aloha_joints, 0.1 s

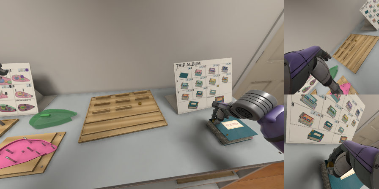R joints 78 57 -48 110 39 -83 61, 558 -290 62, 0 0 -100, 95 -32 1, 14, tips 15 32 124, 24 61 125, 6 61 125, -10 43 55. L joints 98 119 -22 125 116 -85 21, 290 380 362, 0 0 -100, -100 0 0, 96, tips 15 12 123, 21 -106 124, 4 -106 125, -13 -107 122. Torso joints 379. Base. Head 9 36. Camera 189 14 453, 79 13 -59, 16 -99 0
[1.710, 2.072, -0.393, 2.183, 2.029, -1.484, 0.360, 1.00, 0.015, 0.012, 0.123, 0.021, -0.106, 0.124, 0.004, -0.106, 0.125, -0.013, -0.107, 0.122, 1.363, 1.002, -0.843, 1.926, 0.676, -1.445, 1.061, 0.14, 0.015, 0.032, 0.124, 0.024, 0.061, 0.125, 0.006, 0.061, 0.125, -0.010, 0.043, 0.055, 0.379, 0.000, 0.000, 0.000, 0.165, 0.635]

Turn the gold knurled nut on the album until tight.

[1.712, 2.074, -0.394, 2.184, 2.030, -1.484, 0.360, 1.00, 0.015, 0.012, 0.123, 0.021, -0.106, 0.124, 0.004, -0.106, 0.125, -0.013, -0.107, 0.122, 1.364, 1.005, -0.839, 1.922, 0.689, -1.437, 1.037, 0.15, 0.014, 0.032, 0.124, 0.024, 0.062, 0.125, 0.006, 0.062, 0.125, -0.010, 0.043, 0.056, 0.379, 0.000, 0.000, 0.000, 0.163, 0.635]
